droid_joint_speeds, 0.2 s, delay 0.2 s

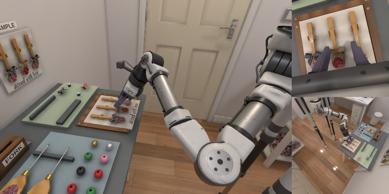R joints -79 62 82 124 139 93 -55, 734 164 48, 51 20 -84, 38 -93 0, 48. Torso joints 598. Base. Camera 387 598 452, 38 -73 -57, -86 -50 7

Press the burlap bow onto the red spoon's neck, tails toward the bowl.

[-0.02, -0.04, 0.08, -0.03, 0.07, -0.06, 0.01, 0.57, 0.000, 0.000, 0.000, 0.00]
